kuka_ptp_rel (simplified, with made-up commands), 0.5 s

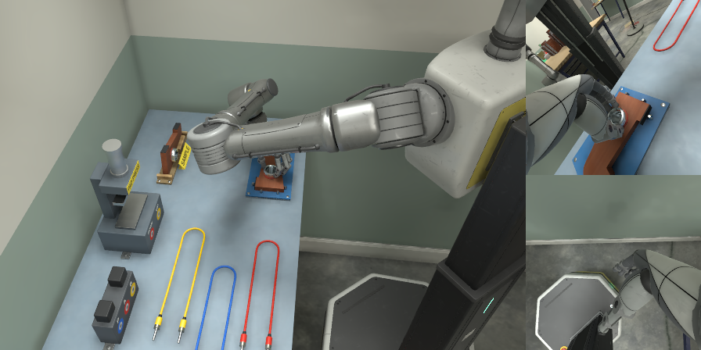R joints -41 48 -39 105 14 -32 114, 82 -329 633, -5 72 -69, 26 -66 -70, 104, tips 9 -10 133, 25 112 135, 6 113 135, -11 113 131. L joints 49 54 -66 103 103 -89 -106, 471 250 870, 0 0 -100, 94 34 0, 37, tips 14 -24 134, 25 -76 135, 6 -78 135, -11 -72 131. Torso joints 827. Base. Camera -371 835 1904, 58 -38 -72, -55 -83 0

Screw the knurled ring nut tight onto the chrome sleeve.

R: PTP_REL {A1 -0.06, A2 -0.03, A3 0.03, A4 0.01, A5 -0.08, A6 0.03, A7 0.00}
L: PTP_REL {A1 -3.81, A2 3.45, A3 3.70, A4 2.17, A5 1.24, A6 8.71, A7 12.72}
L: GRIP(38.7)
L: SET_thumb({thumb_x 1.0, thumb_y 15.2, thumb_z 3.0})
L: SET_index({index_x 0.7, index_y -9.9, index_z 2.1})
L: SET_middle({middle_x -0.1, middle_y -6.6, middle_z 1.6})
L: SET_ring({ring_x 0.0, ring_y -1.4, ring_z 0.0})
